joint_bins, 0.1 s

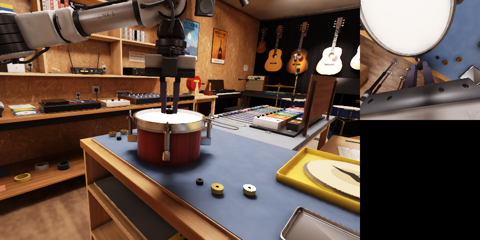R joints -41 101 78 86 -100 -102 88, 793 -30 179, 0 -1 -100, 71 -71 1, 16. Torso joints 585. Base. Camera 481 -368 263, 70 67 -24, 70 -71 5

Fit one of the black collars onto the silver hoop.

128 128 129 128 128 129 128 0 129 128 128 128
